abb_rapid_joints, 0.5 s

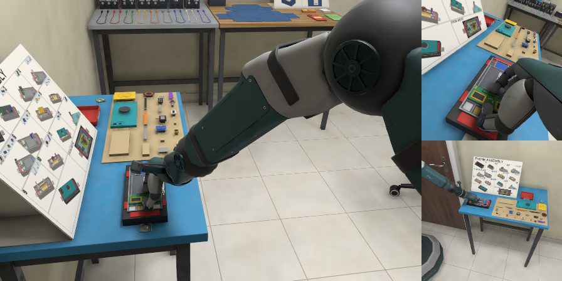R joints -57 51 88 -2 37, 406 603 24, -20 36 -91, 88 48 0, 13, tips 17 26 107, 17 65 108, 6 44 68. Torso joints 600. Base. Camera -108 284 542, 81 27 -53, 34 -94 3
MoveAbsJ [-57.5,50.5,88.1,-1.7,36.9], vmax, fine, tool0;
g_MoveTo 13.0;
Set_thumb [17.4,26.3,107.0];
Set_index [17.5,64.9,107.9];
Set_middle [6.2,43.7,68.4];
Set_torso [599.7];
Set_base [0.0,0.0,0.0];

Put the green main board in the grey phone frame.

MoveAbsJ [-57.4,50.9,88.0,-1.9,36.9], vmax, fine, tool0;
g_MoveTo 10.4;
Set_thumb [17.2,26.8,105.4];
Set_index [17.8,61.6,106.7];
Set_middle [6.1,43.7,68.3];
